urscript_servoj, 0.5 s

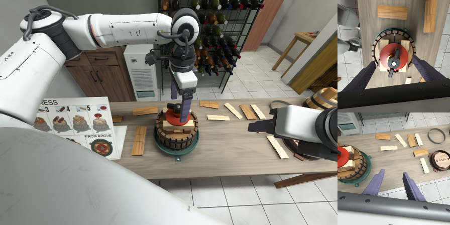R joints 87 45 -68 139 -109 100 80, 412 -135 291, 53 8 -85, 14 -99 -1, 56. L joints 99 35 -90 103 -82 93 -163, 441 133 235, 0 0 -100, 78 62 0, 112. Torso joints 391. Base. Camera 140 32 575, 58 27 -76, 43 -91 0
servoj([1.5244, 0.7789, -1.1955, 2.4183, -1.9005, 1.7517, 1.3978]) # right
rq_move(143) # right
servoj([1.7256, 0.6173, -1.5779, 1.8040, -1.4287, 1.6186, -2.8490]) # left
rq_move(32) # left
set_torso([0.391])
set_base([0.000, 0.000, 0.0000])

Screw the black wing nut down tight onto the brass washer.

servoj([1.7325, 0.6157, -1.5876, 1.8037, -1.4261, 1.6137, -2.4732]) # left
set_base([0.000, 0.000, 0.0001])
